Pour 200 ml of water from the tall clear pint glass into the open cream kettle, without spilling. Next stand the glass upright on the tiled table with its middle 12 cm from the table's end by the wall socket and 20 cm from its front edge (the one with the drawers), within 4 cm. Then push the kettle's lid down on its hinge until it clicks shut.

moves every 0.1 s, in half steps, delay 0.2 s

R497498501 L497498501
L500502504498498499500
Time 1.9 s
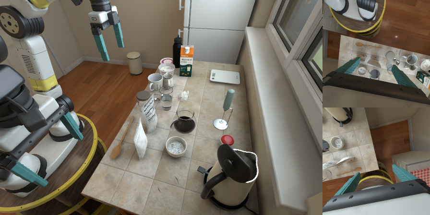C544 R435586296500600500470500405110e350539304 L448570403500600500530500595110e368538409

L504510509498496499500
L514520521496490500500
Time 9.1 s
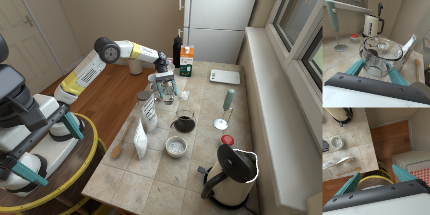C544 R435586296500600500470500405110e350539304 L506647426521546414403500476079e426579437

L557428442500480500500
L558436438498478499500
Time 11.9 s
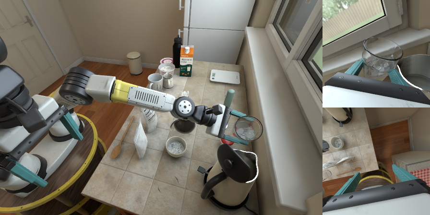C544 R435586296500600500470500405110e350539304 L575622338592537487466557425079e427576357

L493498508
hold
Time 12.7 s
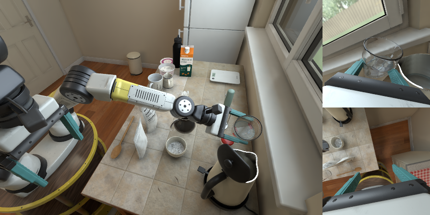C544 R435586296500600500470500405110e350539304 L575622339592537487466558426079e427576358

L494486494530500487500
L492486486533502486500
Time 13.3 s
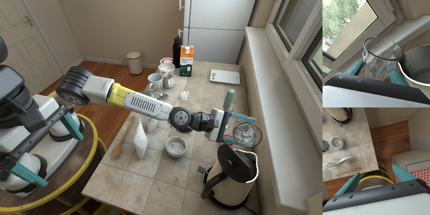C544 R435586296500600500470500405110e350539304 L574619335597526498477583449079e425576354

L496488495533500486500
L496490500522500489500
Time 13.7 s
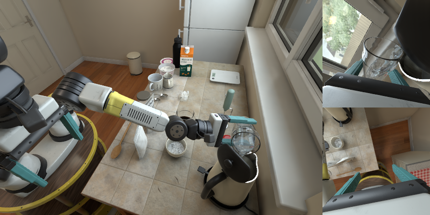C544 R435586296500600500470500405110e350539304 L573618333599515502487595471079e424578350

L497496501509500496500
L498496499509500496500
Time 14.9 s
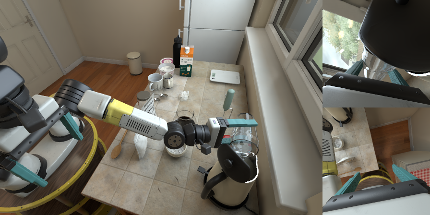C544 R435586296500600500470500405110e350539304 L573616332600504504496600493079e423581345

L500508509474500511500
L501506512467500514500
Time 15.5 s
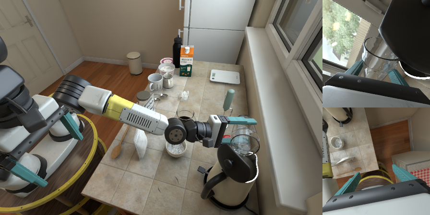C544 R435586296500600500470500405110e350539304 L573618334599515502486594470079e424578350

L503504515467500514500
L503506515467500514500
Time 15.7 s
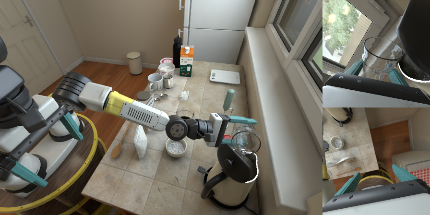C544 R435586296500600500470500405110e350539304 L573619334598521500481589458079e424576353

L503508515467502514500
L501508514467500514500
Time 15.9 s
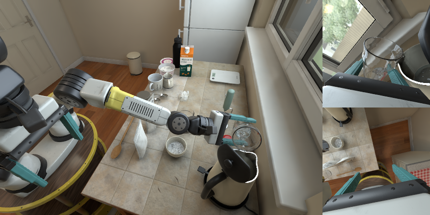C544 R435586296500600500470500405110e350539304 L574619335597525498477583449079e425576354

L501508514470500513500
L499504506476500510500
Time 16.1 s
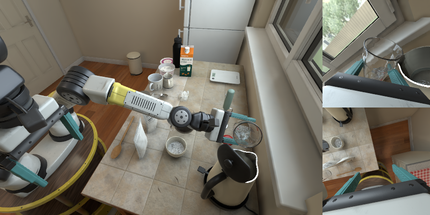C544 R435586296500600500470500405110e350539304 L575621337595532493471572437079e426576358

L498502508483500507500
L496502503491500504500
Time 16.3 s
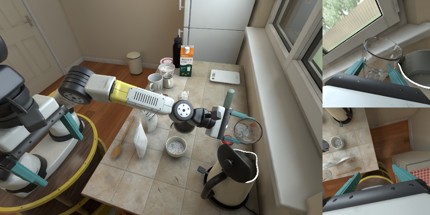C544 R435586296500600500470500405110e350539304 L575622338593535490468565431079e427576357

hold
hold
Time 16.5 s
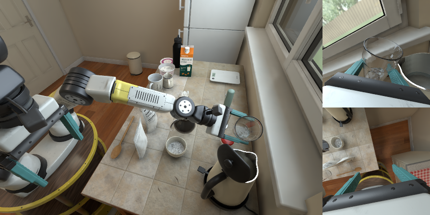C544 R435586296500600500470500405110e350539304 L576622338592537487466558426079e427577357

L495496504
hold
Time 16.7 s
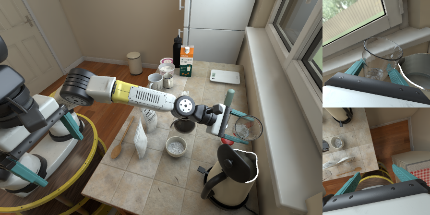C544 R435586296500600500470500405110e350539304 L576622338592537487466558426079e427577356

hold
hold
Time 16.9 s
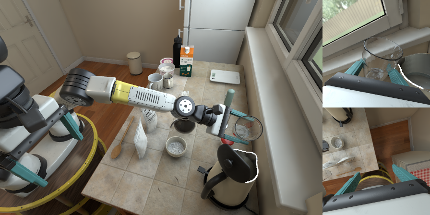C544 R435586296500600500470500405110e350539304 L576622338592537487466558426079e427577356

hold
hold
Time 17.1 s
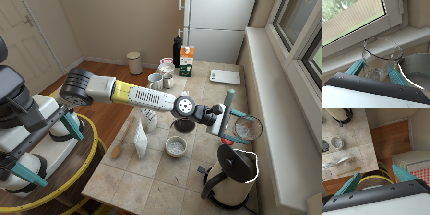C544 R435586296500600500470500405110e350539304 L576622339592537487466558426079e427577356

L496498503498500499500
hold
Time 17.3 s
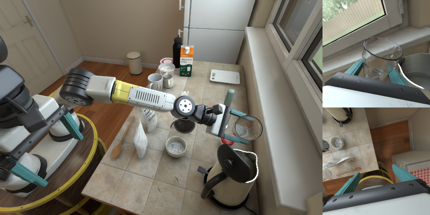C544 R435586296500600500470500405110e350539304 L576622339592537487466558426079e427577356

hold
L492496507497500501500
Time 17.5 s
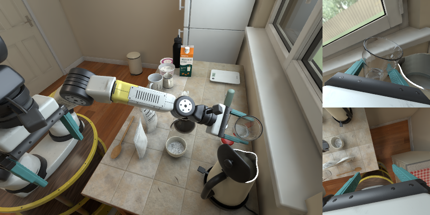C544 R435586296500600500470500405110e350539304 L576622339592537487466557425079e427577357

L485496515494500503500
L472496526487500507500e497468555
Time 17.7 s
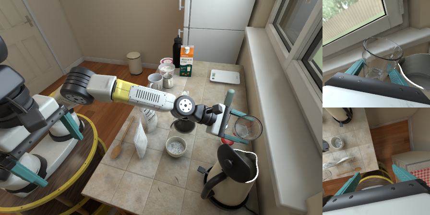C544 R435586296500600500470500405110e350539304 L576622339592537487466557425079e427576358

L460494528479500509500
L445490525474500511500e488448605
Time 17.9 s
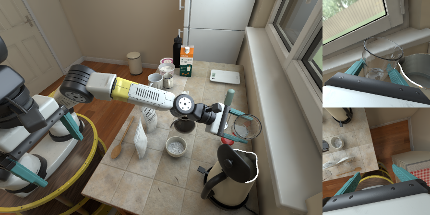C544 R435586296500600500470500405110e350539304 L574622340591539485465554423079e426572364

L431494515470502513500e482452613
L418490504467500514500e472458606
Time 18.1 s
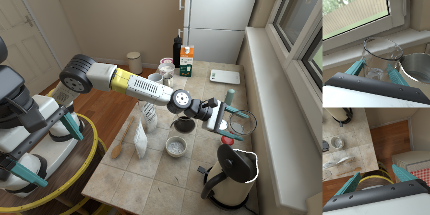C544 R435586296500600500470500405110e350539304 L569622344590540482464545419079e425566376

L407492491467498514500
L400494480467496514500
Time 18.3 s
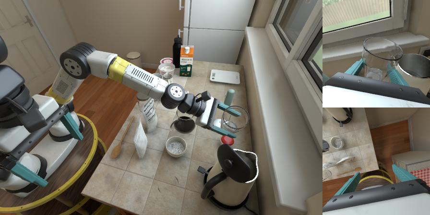C544 R435586296500600500470500405110e350539304 L562621345588543478462533414079e421561388

L397498471467494514500
L396502466473492513500
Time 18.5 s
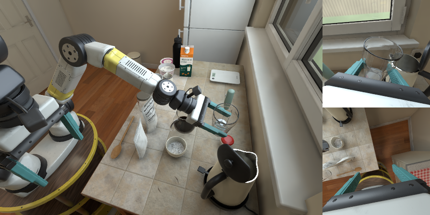C544 R435586296500600500470500405110e350539304 L552620343586544473462521410079e416557397

L396504466479490509500
L397508467488488505500
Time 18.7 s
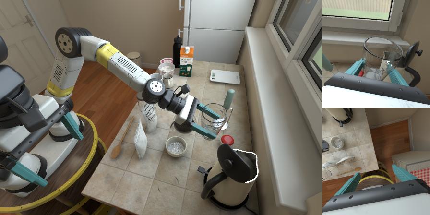C544 R435586296500600500470500405110e350539304 L540619340584545470463508407079e411553402

L398512465496488503500
L398516465499488502500
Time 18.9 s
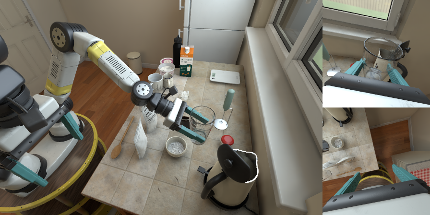C544 R435586296500600500470500405110e350539304 L529620336585545471467501406079e406550403

L399520468500486500500
L401524469500486500500
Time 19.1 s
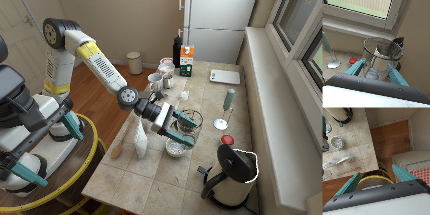C544 R435586296500600500470500405110e350539304 L521621333585545474470500404079e403549402

L402528472499486502500
L401534473499486502500
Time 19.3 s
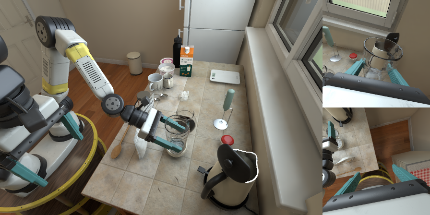C544 R435586296500600500470500405110e350539304 L507623329587545479477500403079e398546399

L403540477500486500500
L407548479500486500500
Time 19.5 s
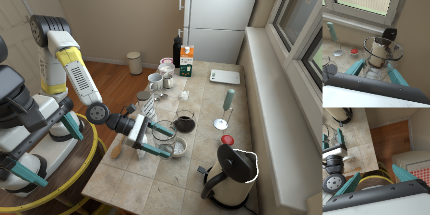C544 R435586296500600500470500405110e350539304 L499626327588545483480500402079e397545398

L410556481501486503500
L416566484501490503500
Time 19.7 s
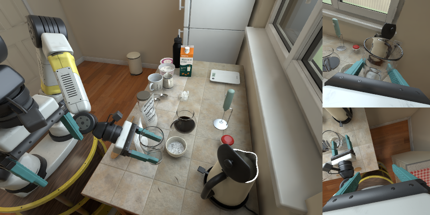C544 R435586296500600500470500405110e350539304 L486631324589544488487500401079e397545392

L421574487500492500500
L432580491500494500500e559540441
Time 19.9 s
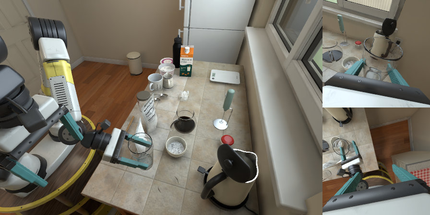C544 R435586296500600500470500405110e350539304 L477637322589545493492500400079e401547387

L446582495
L462576500499498502500
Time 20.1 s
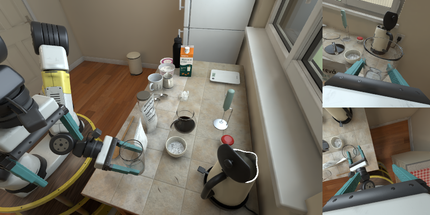C544 R435586296500600500470500405110e350539304 L469646320589545495494500400079e407551381

L476564498
L487548500
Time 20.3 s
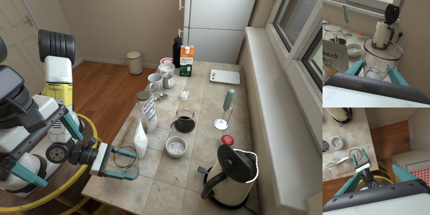C544 R435586296500600500470500405110e350539304 L464655320589545495495500400079e412556375

L491536500
L494526503
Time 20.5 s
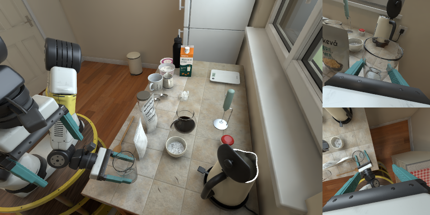C544 R435586296500600500470500405110e350539304 L462662320589545496495500400079e416560370

L496518503
L497510501
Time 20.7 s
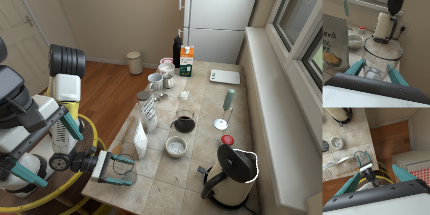C544 R435586296500600500470500405110e350539304 L461666320589545496496500400079e418563368

hold
hold
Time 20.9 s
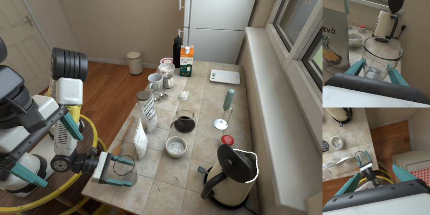C544 R435586296500600500470500405110e350539304 L461668320589546496496500400079e419564367

hold
hold
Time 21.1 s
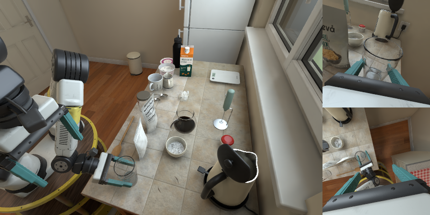C544 R435586296500600500470500405110e350539304 L461668320589546496496500400079e419564367

hold
L500496500
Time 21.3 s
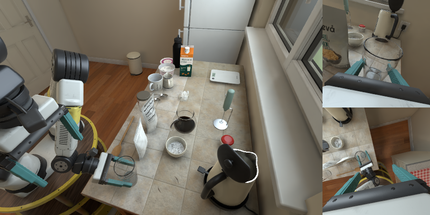C544 R435586296500600500470500405110e350539304 L461668320589546496495500400079e419564367

hold
hold
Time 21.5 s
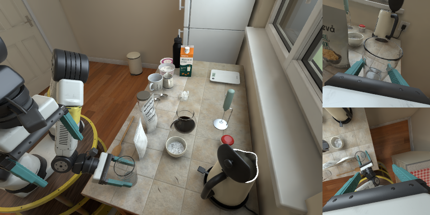C544 R435586296500600500470500405110e350539304 L461668320589546496495500400079e419564367

hold
L497498501500500500532
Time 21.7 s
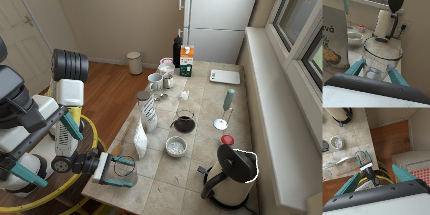C544 R435586296500600500470500405110e350539304 L461668319589546496496500400079e419564367

hold
hold
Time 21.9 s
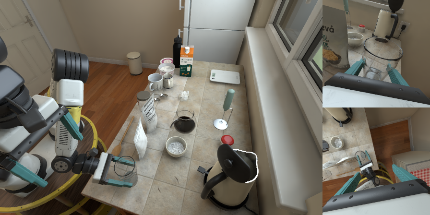C544 R435586296500600500470500405110e350539304 L461668319589546496496500400079e419564367

hold
hold
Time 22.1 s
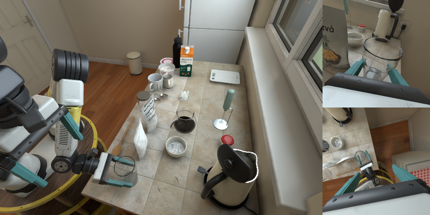C544 R435586296500600500470500405110e350539304 L461668319589546496496500400079e419564367

L499500502
L497498501
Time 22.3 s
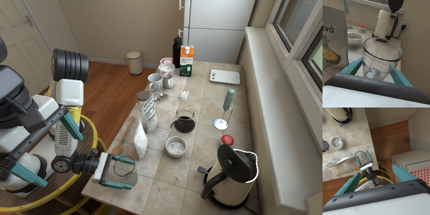C544 R435586296500600500470500405110e350539304 L461667319589546496496500400110e419564367

L492490502
L483476502
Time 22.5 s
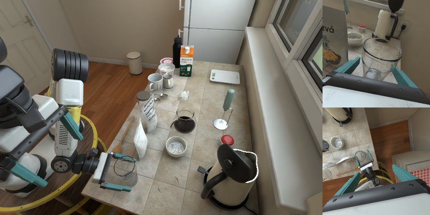C544 R435586296500600500470500405110e350539304 L461668319589546496496500400110e419564367

L476458503
L474440502
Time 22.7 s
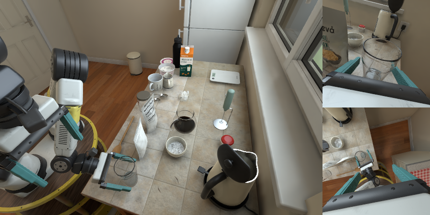C544 R435586296500600500470500405110e350539304 L460666319589546496496500400110e417562368

L476420503
L480412503
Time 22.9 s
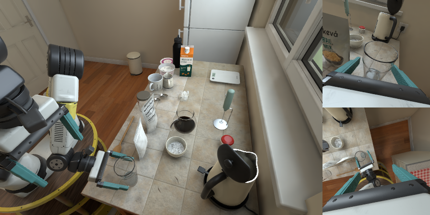C544 R435586296500600500470500405110e350539304 L458661320589546496495500400110e412557371

L486420501
L493438501
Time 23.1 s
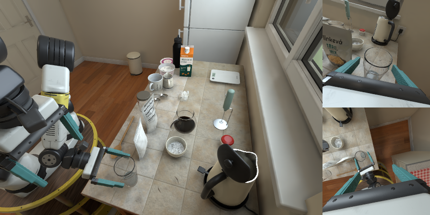C544 R435586296500600500470500405110e350539304 L455651320589546496495500400110e403550377

L496458503
L497476501
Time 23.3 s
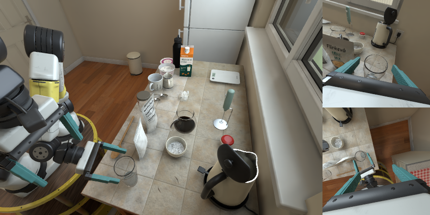C544 R435586296500600500470500405110e350539304 L454643320589546496495500400110e397546382

L497490501
hold
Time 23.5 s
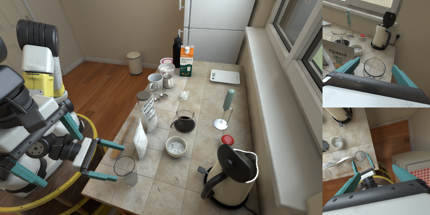C544 R435586296500600500470500405110e350539304 L454639320589546496495500400110e395545383

L499498502
hold
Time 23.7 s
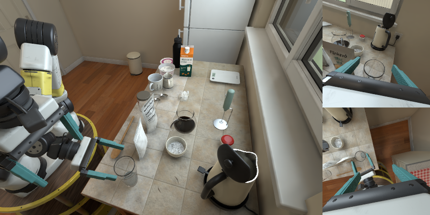C544 R435586296500600500470500405110e350539304 L454639320589546496496500400110e395545383

L502496501
L506490501
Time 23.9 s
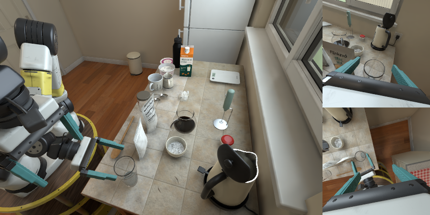C544 R435586296500600500470500405110e350539304 L454639320589546496495500400110e395545383

L515478501
L530462503
